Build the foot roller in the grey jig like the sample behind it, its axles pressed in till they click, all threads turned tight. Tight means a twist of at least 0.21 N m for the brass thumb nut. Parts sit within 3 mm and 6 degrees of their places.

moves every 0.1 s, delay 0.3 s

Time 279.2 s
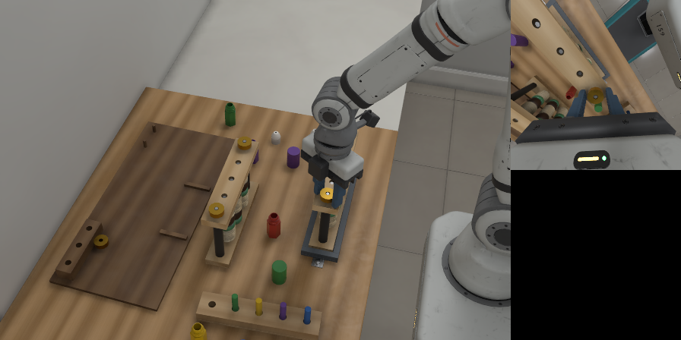C547 R532734452500600500575500433036e591608426

R500500500500443500500
R501500500500443500500
R500500500500443500500
R500500500499443500500
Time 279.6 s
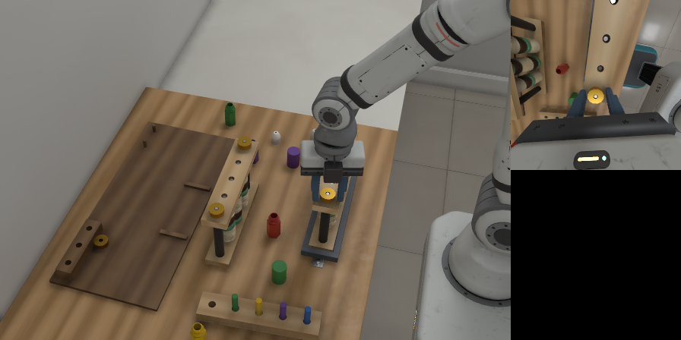C547 R532734452500600500600500509036e592608426

R500500500499443500500
R500500500500443501500
R500499500500443501500
R500499500500443500500
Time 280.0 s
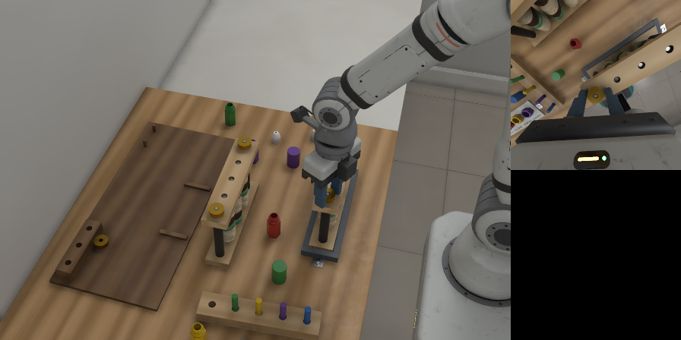C547 R532734452500600500561500579036e591608426

R500500500500443500500
R500500500500443500500
R500500500500443500500
R500500500500443501500
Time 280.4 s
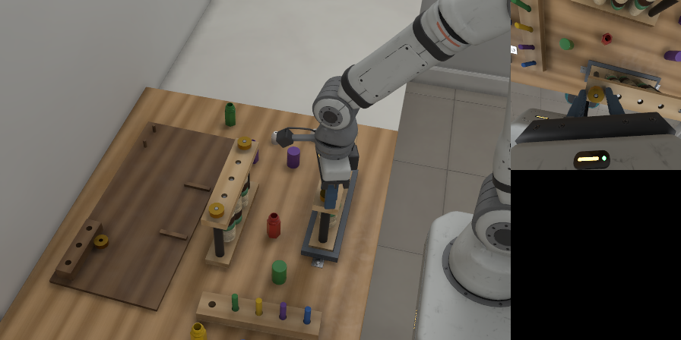C547 R532734452500600500483500599036e592608426

R500500500500443501500
R500499500500443500500
R500500500500443500500
R500500500499443500500
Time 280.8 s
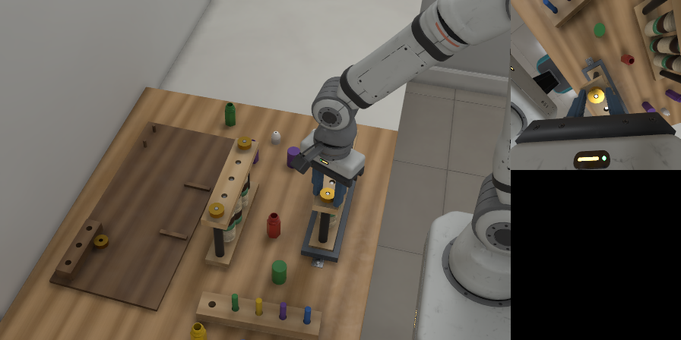C547 R532734452500600500416500555036e591608426

R501500500499443500500
R500500500500443501500
R500500500500455501500
R500499500500477500500
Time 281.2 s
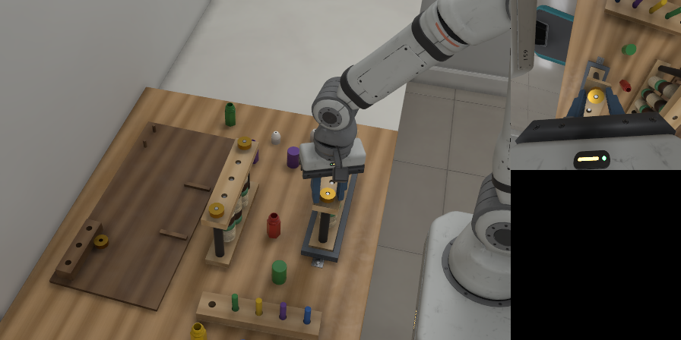C547 R532734452500600500403500476036e591608426

hold
hold
R500500500500500500464
hold
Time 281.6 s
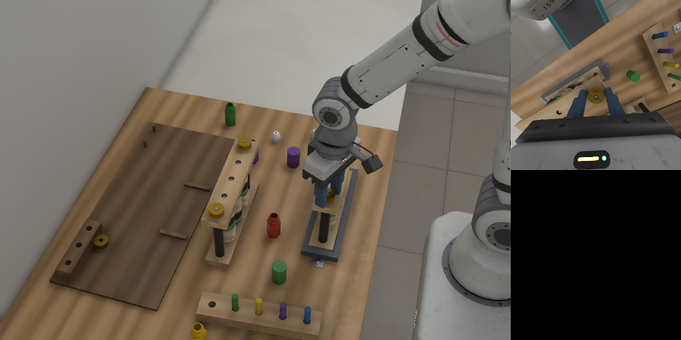C547 R532734452500600500435500424036e591608426

hold
hold
hold
hold
R500500500500513500500
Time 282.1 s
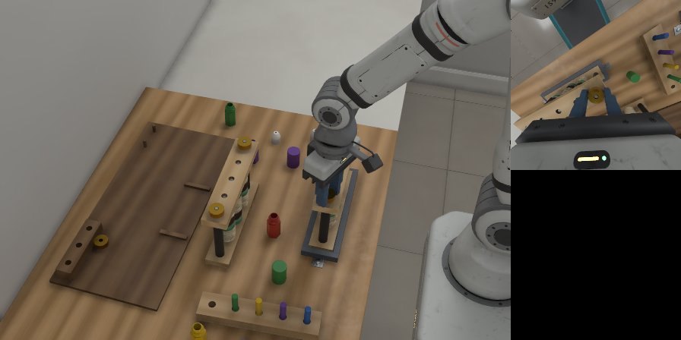C547 R532734452500600500435500424029e591608426

R500500500500535500500
R500500500500551500500
R500500500500556500500
R500500500500557499500
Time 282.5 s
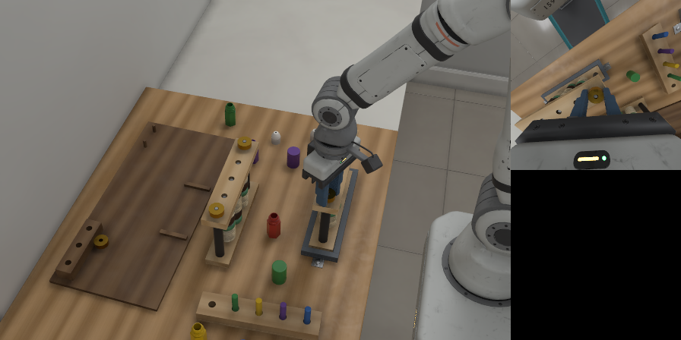C547 R532734452500600500430500428028e591608426

R500500500500557499500
R501500500500557499500
R501500500500557499500
R501500500500557499500
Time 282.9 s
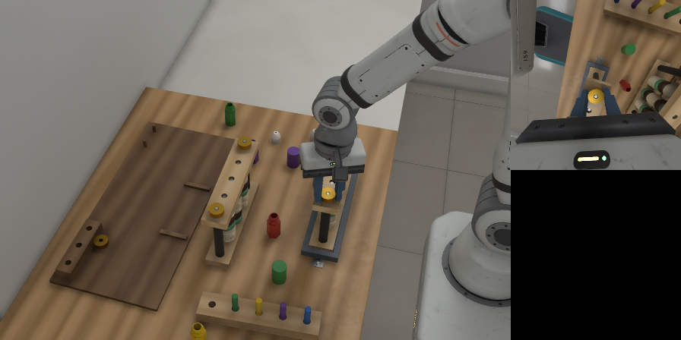C547 R532734452500600500400500497028e591608426

R501500500500557499500
R501500500500557499500
R501500500500557499500
R501500500500557499500
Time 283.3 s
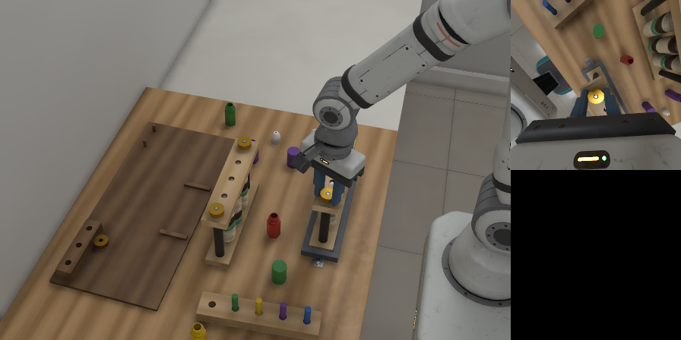C547 R532734452499600500430499571028e592608426

R501500500499557499500
R501500500499557499500
R500500500500557499500
R500500500500557499500
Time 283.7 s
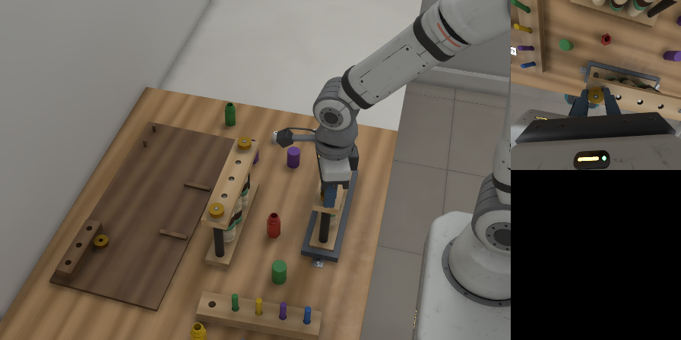C547 R532734452499600501504500600028e592608426

R500500500500557499500
R500500500500557499500
R500500500500557500500
R500500499500557500500
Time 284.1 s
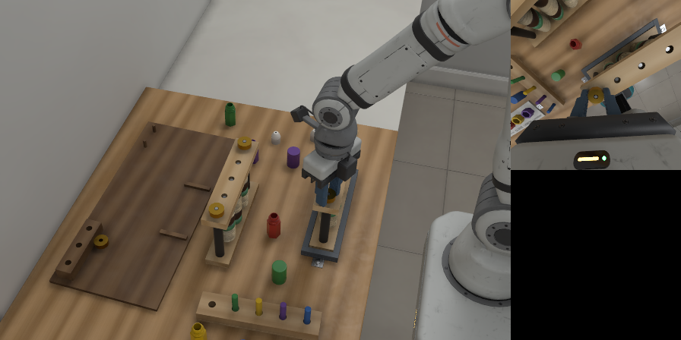C547 R532734452500600500576500565028e591608426

R500499499500557499500
R500499499500557499500
R500499499500557499500
R500499499500557500500
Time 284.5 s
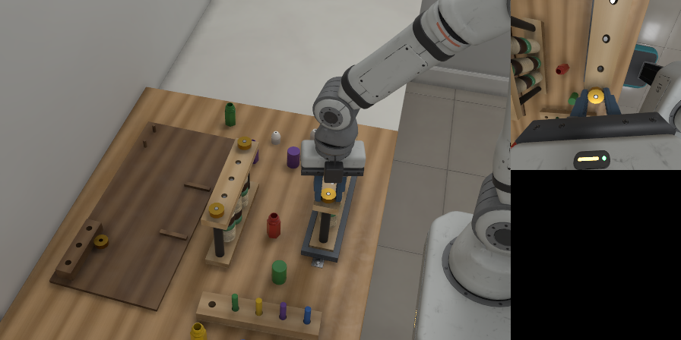C547 R532734452500600500599501489028e592608426

R500499500500557500500
R500499500500557499500
R500499500500557499500
R500499500500545500500
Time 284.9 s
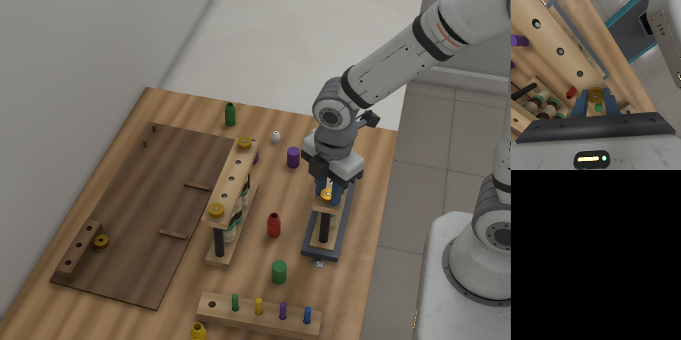C547 R532734452500600500559500419028e592608426

R500499500500523500500
hold
hold
hold
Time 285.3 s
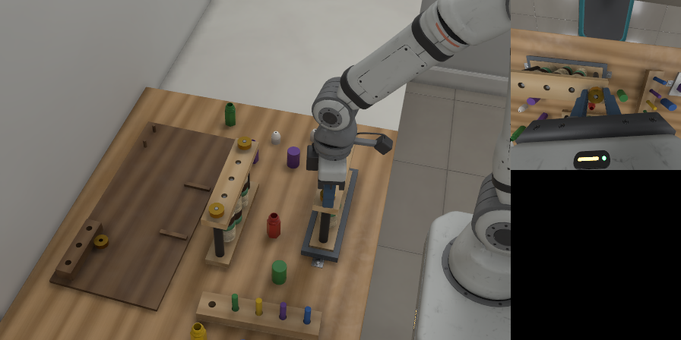C547 R532734452500600500487500401028e591608426

R500499500500500500510
R500499500500500500508
hold
hold
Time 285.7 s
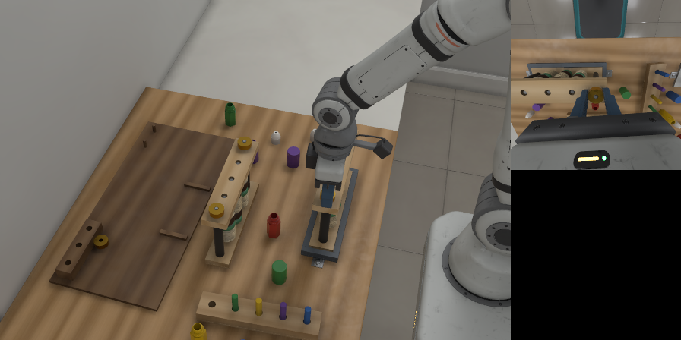C547 R532734452500600500482500402028e591608426

R500500500499488500500
R500500500499466500500
R500500500500450500500
R501500500500444500500
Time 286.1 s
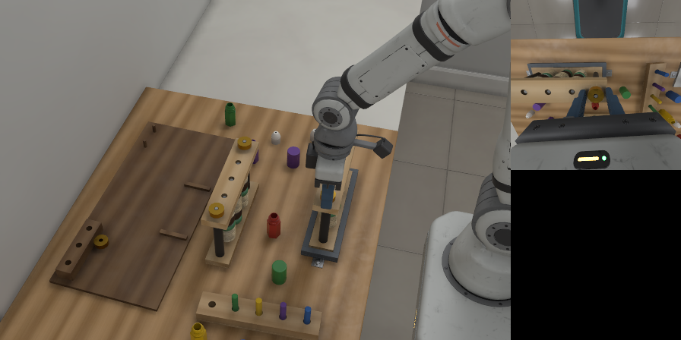C547 R532734452500600500483500401036e592608426

R501500500500443501500
R500500500500443501500
R500500500500443500500
R500500500500443500500
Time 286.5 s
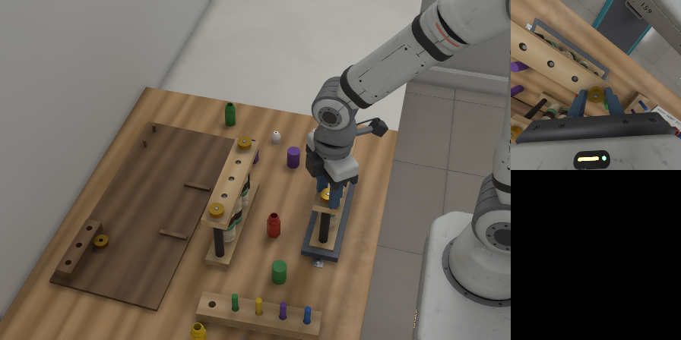C547 R532734452500600500551500414036e591608426

R500500500499443500500
R500500500499443500500
R500500500500443500500
R500500500500443500500
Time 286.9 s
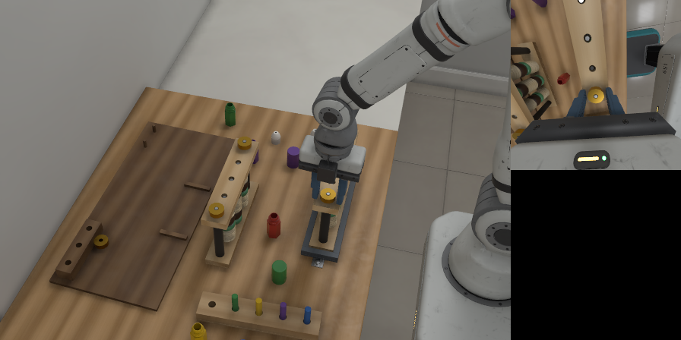C547 R532734452500600500598500479036e592608426

R500499500500443500500
R500499500500443501500
R500500500500443501500
R500500500500443500500
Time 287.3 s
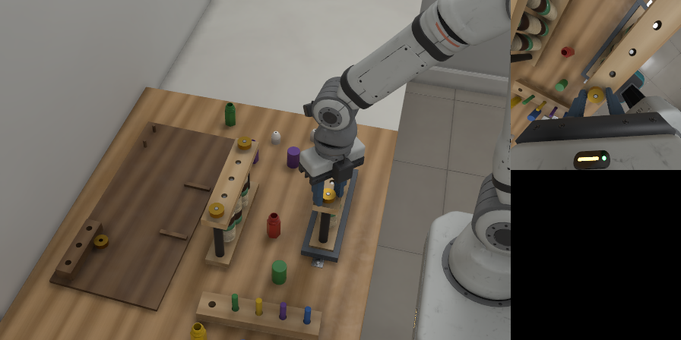C547 R532734452500600500582500557036e591608426

R500500500500443500500
R500500500500443500500
R501500500500443500500
R500500500500443500500
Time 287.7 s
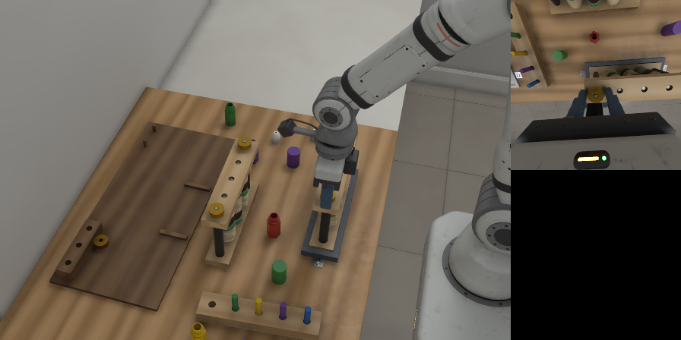C547 R532734452500600500514500599036e592608426

R500500500499443500500
R500500500499443500500
R500500500500443500500
R500499500500443501500
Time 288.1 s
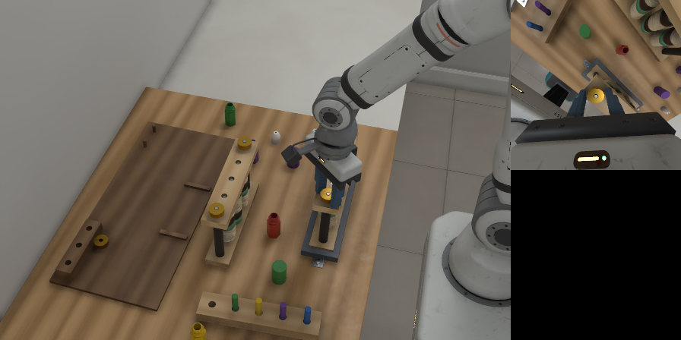C547 R532734452500600500437500577036e592608426

R500499500500443501500
R500500500500443501500
R500500500500443500500
R500500500500443500500
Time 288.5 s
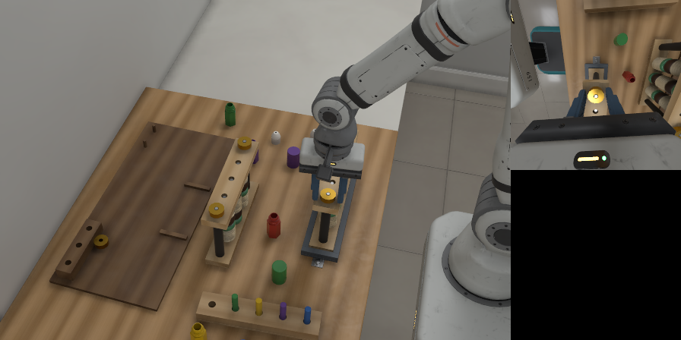C547 R532734452500600500400500506036e591608426

R500500500500455500500
R500500500500477500500
hold
hold
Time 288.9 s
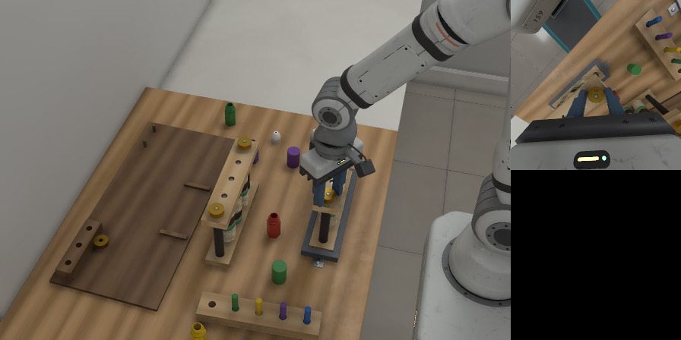C547 R532734452500600500427500432036e591608426

R500500500500501500464
hold
hold
hold
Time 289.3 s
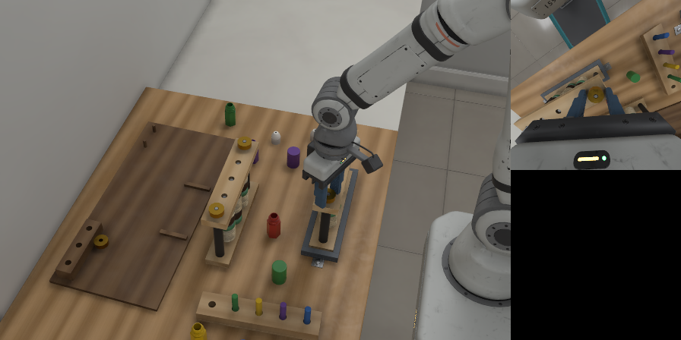C547 R532734452500600500435500424036e591608426

hold
hold
R500500500500511500500
R500500500500531500500
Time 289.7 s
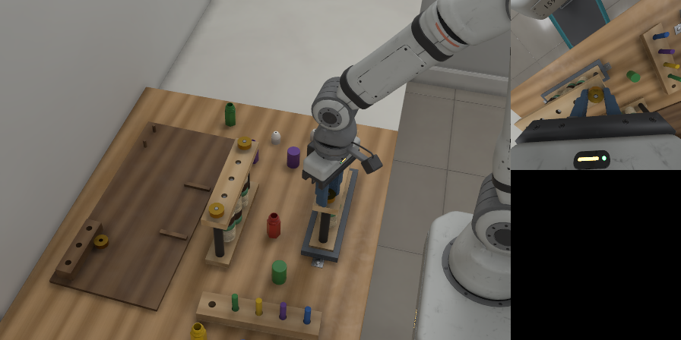C547 R532734452500600500435500424029e591608426

R500500500500545500500
R500499500500550500500
R500499500500551500500
R500499500500552500500
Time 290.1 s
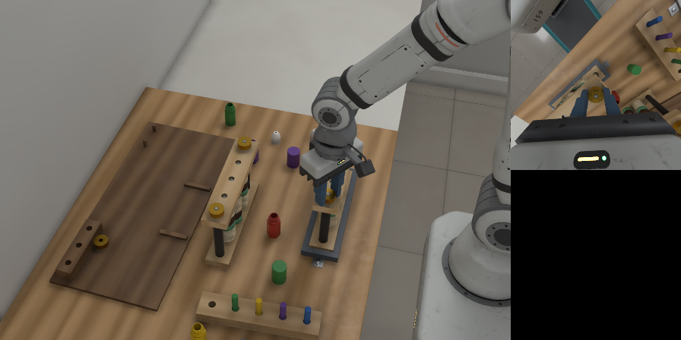C547 R532734452500600500416500446028e591608426

R500499500500552500500
R500499500500551499500
R500499500500551499500
R501499500500552499500
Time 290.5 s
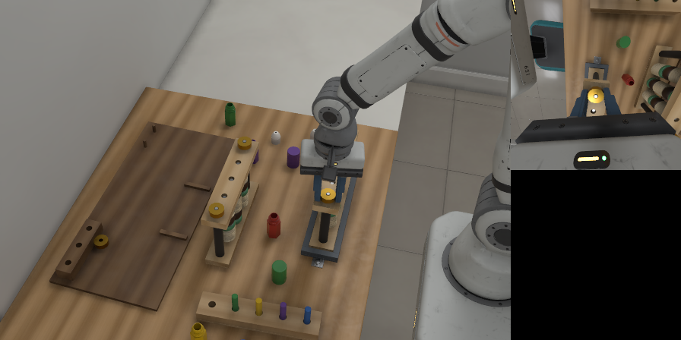C547 R532734452500600500401500517028e591608426

R501499500500552499500
R501499500500551499500
R500499500500551499500
R500499500500552499500
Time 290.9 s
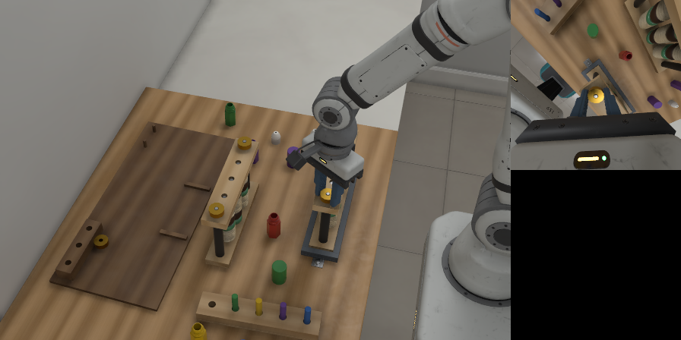C547 R532734452500600500439500579028e591608426

R500499500500552499500
R500499500500551499500
R500499500500540500500
R500499500500521500500
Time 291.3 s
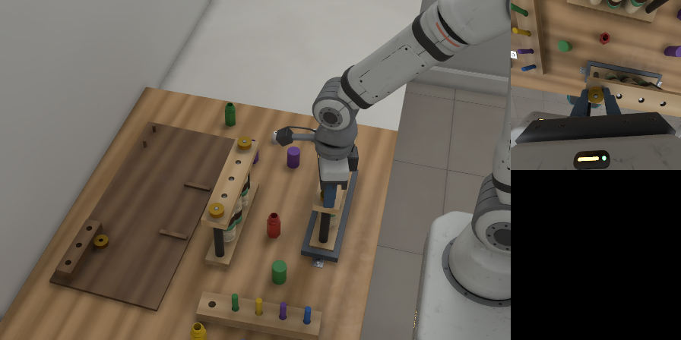C547 R532734452500600500508500600028e591608426

hold
hold
R501499500500502500510
hold
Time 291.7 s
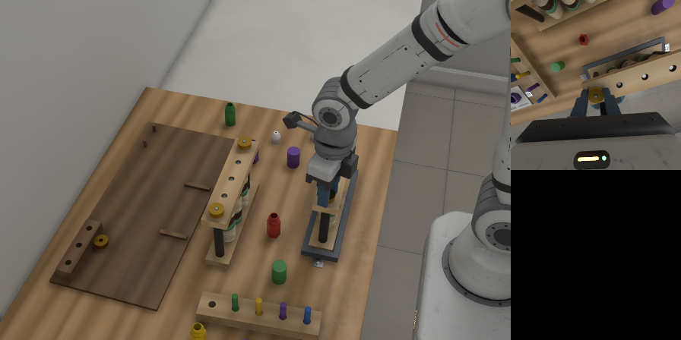C547 R532734452500600500550500587028e591608426

hold
hold
hold
hold
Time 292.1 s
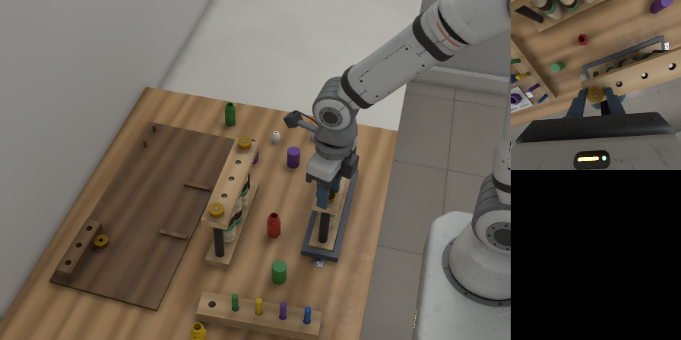C547 R532734452500600500551500586038e592608426

hold
hold
R500501500
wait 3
R500500500500500500462
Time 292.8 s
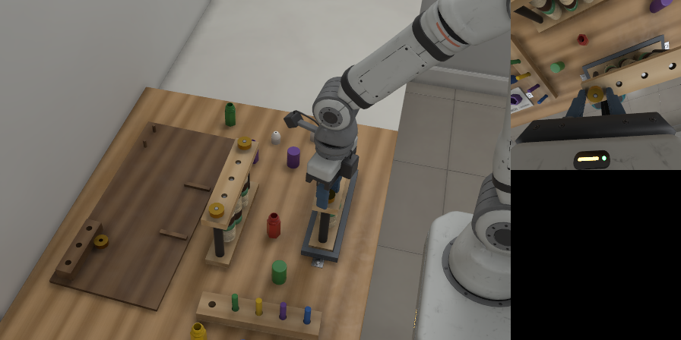C547 R532734452500600500552500586038e591608426

hold
hold
hold
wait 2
R500499500500503500500
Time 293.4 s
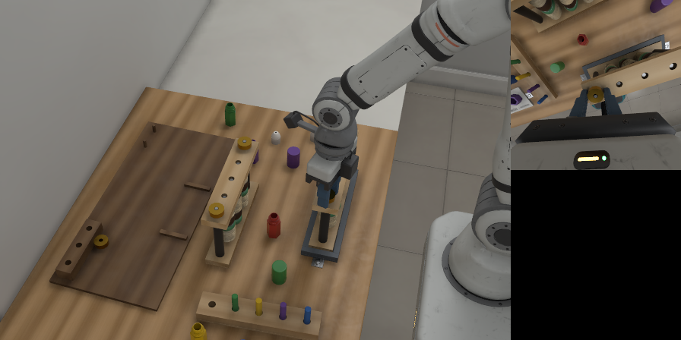C547 R532735452500600500552500586029e591608426

R500499500500509500500
R500499500500511500500
hold
hold
hold
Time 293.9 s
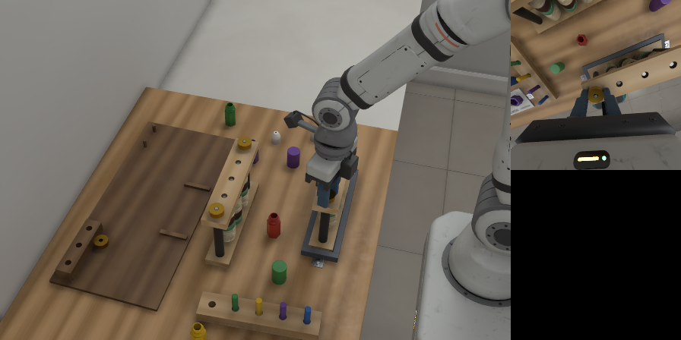C547 R532735452500600500555500583028e591608426

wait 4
R500499500500502500510
hold
hold
hold
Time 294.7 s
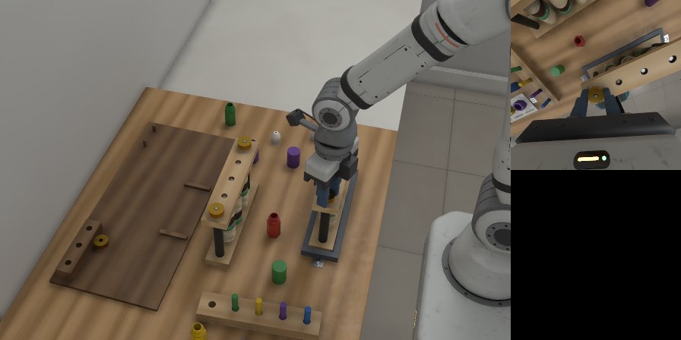C547 R532735452500600500559500581029e591608426

hold
hold
hold
hold
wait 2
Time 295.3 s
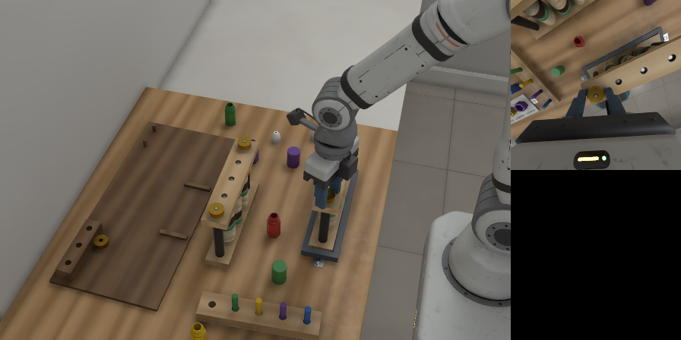C547 R532734452500600500560500580039e591608426

R501494500
R499488500
R493479502500499500500
R484475504500498500500
R468479506500496500500
R455487506500495500500
R446497504500495500500
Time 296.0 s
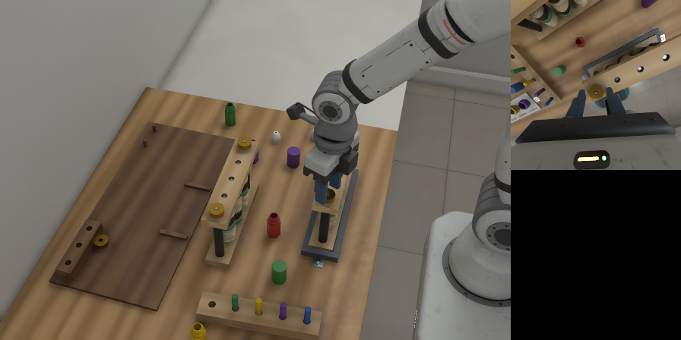C547 R530728452500600500560500580039e595608425

R444502501500495500500
R444505499500495500500
R444506499500496500500
R444507499500496501500
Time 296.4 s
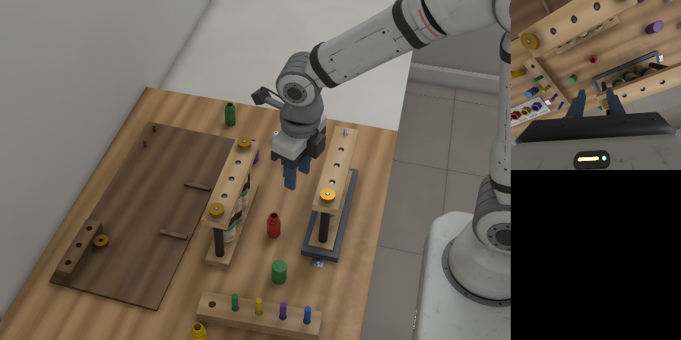C547 R514723454500600500555500583039e585609428

R444506498499496501500
R443506498499496501500
R443506498500495500500
R444506499500495500500
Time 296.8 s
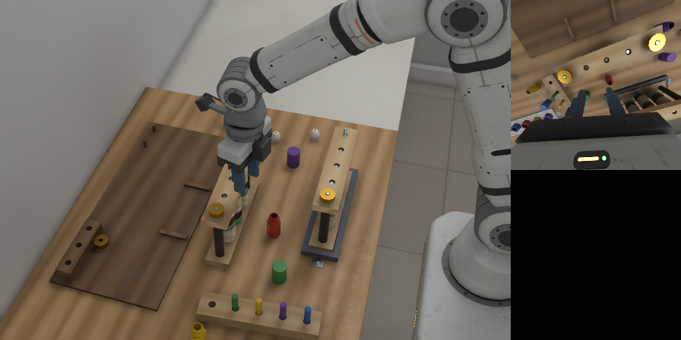C547 R491726454501600500550499587039e566616432

R444506499500496501500
R444506499500496501500
R444506498500496501500
R443506498500496501500
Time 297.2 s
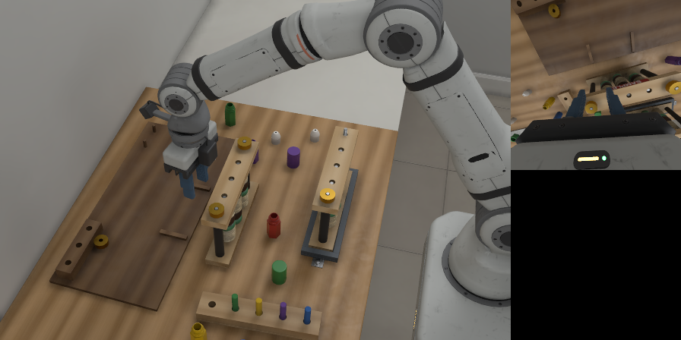C547 R467728453501600500544500590039e547627434

R444507499500495501500
R447513499500495501500
R452520499500496501500
R462531499
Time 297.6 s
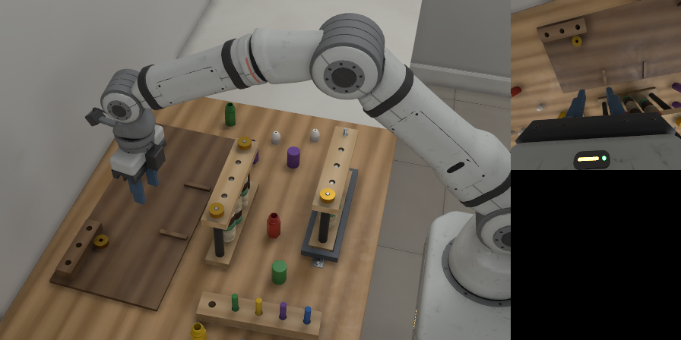C547 R444731452501600500539500592039e530642435

R472540499500499501500
R483544500
R490541500
R495531500
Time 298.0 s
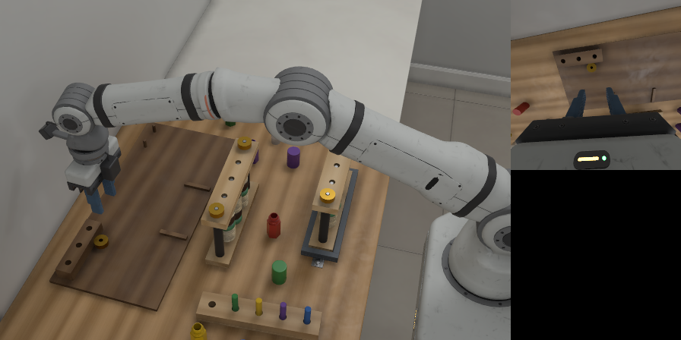C547 R424739451501600500533500594039e515667436

R497519500
R499508500
hold
hold
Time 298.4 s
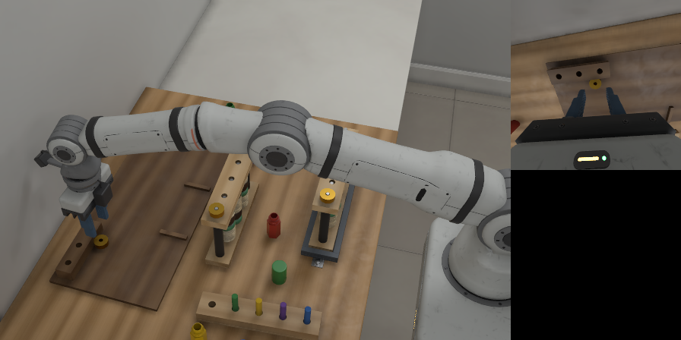C547 R419756451500600500533500594039e509682436

hold
hold
R500505500500499500500
R500511500
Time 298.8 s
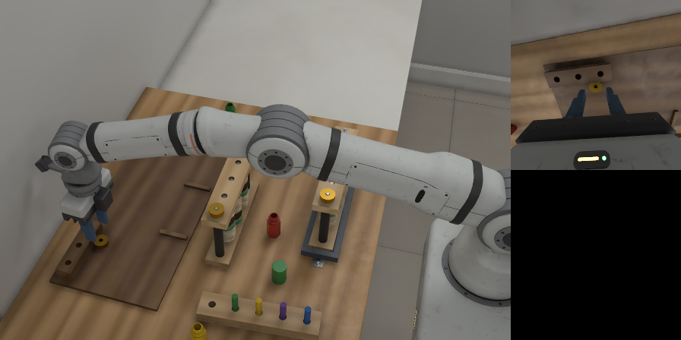C547 R418758451500600500533500594039e509683436

R501519500500498500500
R501524500500497500500
R501522500
R500515500
hold
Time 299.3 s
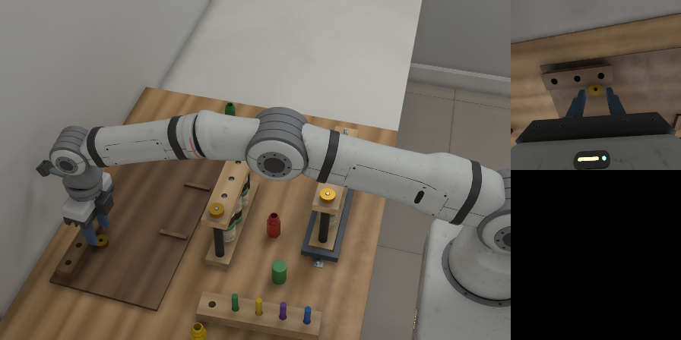C547 R418763451500600500531500595039e509685436

hold
hold
R501500500500500500462
hold
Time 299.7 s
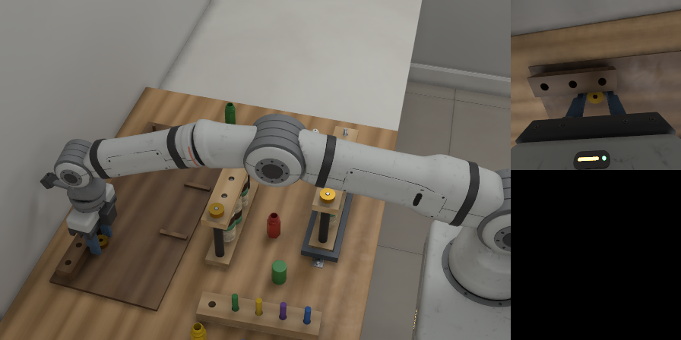C547 R419769451500600500530500595039e508688436

hold
hold
hold
hold
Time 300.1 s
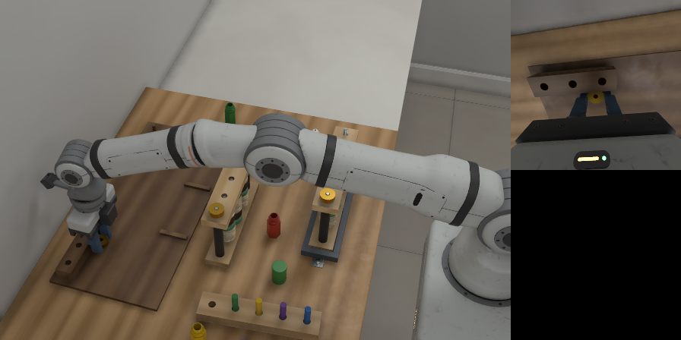C547 R419769451500600500530500595029e508688436

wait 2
R500494500
R500486500
R501474500500498500500
R503463501500495500500
R509453503500494500500
